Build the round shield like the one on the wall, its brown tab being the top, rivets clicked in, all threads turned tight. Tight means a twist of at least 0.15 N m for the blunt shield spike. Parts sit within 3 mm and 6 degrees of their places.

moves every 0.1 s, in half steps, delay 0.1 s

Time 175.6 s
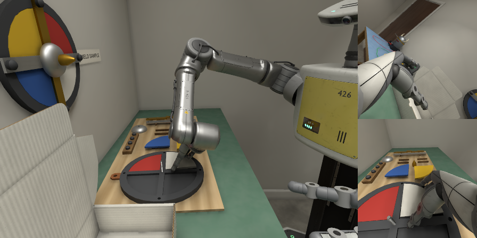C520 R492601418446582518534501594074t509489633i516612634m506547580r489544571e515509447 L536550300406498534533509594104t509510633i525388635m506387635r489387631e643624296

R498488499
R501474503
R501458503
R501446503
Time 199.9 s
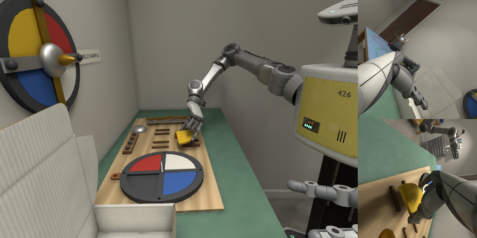C520 R504595464448583480544507411061t510499634i516604636m507548570r489545562e574513546 L536550300406498533533509594104t509510633i525388635m506387635r489387631e643624296

R496456492547446506500t499506501i500494501e437476463
R493462485545446503500t499508501i500493501
R488470475546444501500t499508501
R486480468545442499500t499507501
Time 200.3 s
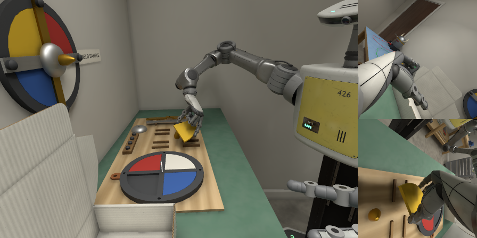C520 R503587463450586488572533439060t510499634i516603636m507548570r489546562e563509540 L536550300406498533533509594104t509510633i525388635m506387635r489387631e643624296

R482486460545442499500t499507501
R480492455543442498500t499507501e402466400
R479496450544442496500t498507500e405468390
R480496448544442496500t498506500
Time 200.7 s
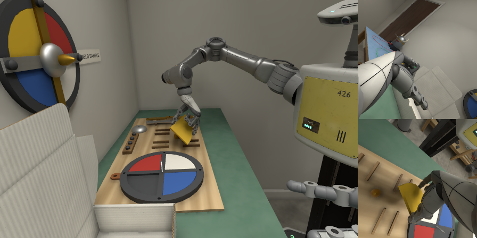C520 R499584456454589496588545485059t510500634i516603636m507548570r489546562e545503524 L536550300406498533533509594104t509510633i525388635m506387635r489387631e643624296

R479498450542440494500t498506500
R479498450541440493500t498506500
R480498453541442491500t498506501
R480498453539442490500t498506501
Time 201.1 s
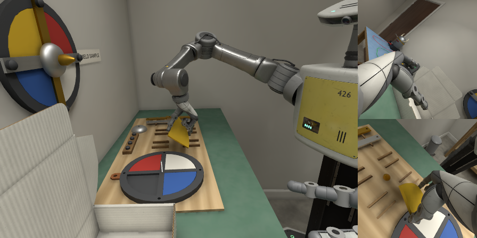C520 R494584446457590504585539535059t510500634i516602636m507548570r489546562e529499502 L536550300406498533533509594104t509510633i525388635m506387635r489387631e643624296

R480498453539440490500t498506501e461490380
R480500453538440488500t498507500e469492383
R480498453538440488500t498506500
R480500455537442485500t498506500
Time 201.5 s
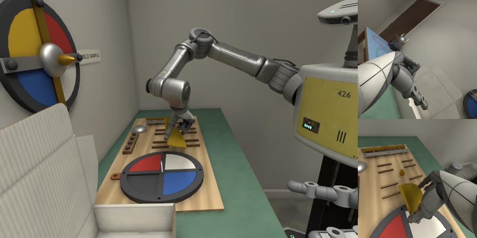C520 R490584437461591512564517575058t510500634i516602636m507548570r489546562e521497479 L536550300406498533533509594104t509510633i525388635m506387635r489387631e643624296

R480500455537442485500t498506500
R478500454535442485500t498506500
R478498454536440483500t498506500
R479498457534440480500t498506500
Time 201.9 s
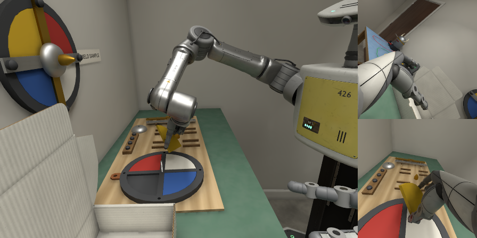C520 R485584428464591520527489596058t510501634i516602636m507548570r489546562e518497459 L536550300406498533533509594104t509510633i525388635m506387635r489387631e643624296

R479500457533440478500t498506500i501493500
R479500457533442478500t497506500
R479500457533442478500t497507500
R477500456531440477500t498506501i500496501r500500501
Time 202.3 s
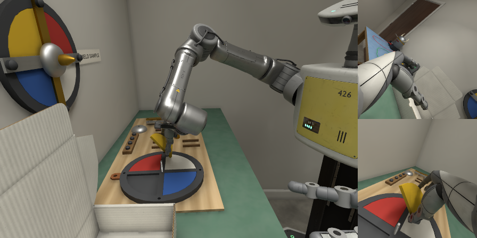C520 R480584419468590529483465592058t510500634i517601636m507548570r489546562e519497445 L536550300406498533533509594104t509510633i525388635m506387635r489387631e643624296

R477500458530440475500t497504500i499498501m500500501e515488458
R478500459529442472500t498503500m500499503r500499503
R478498459530442470500t498503500i500496500
R479500457528442469500t497506500i500493500
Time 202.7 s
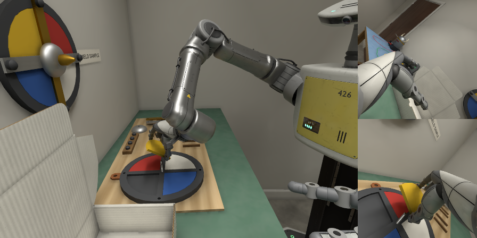C520 R475584409471589536442454567058t510501634i517602636m507548571r489545563e522495436 L536550300406498533533509594104t509510633i525388635m506387635r489387631e643624296

R477500456528442469500t497507501m500500499r500501499
R477500456528442468500t497506500
R479500457527444465500t497505500i500497501
R480500461523448466500t498504500i500498501m500500501r500499501
